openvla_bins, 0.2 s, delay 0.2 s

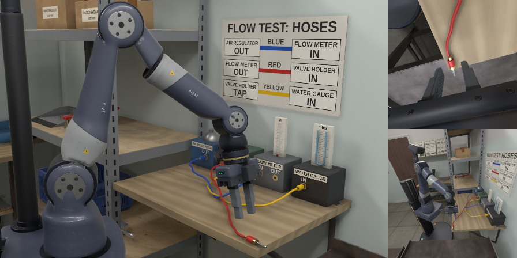R 124 200 1023, 17 99 3, 73 -14 67, 34. Base. Camera 1345, 1 -98 -21

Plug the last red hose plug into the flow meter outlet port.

129 132 127 128 130 129 80 128 128 128
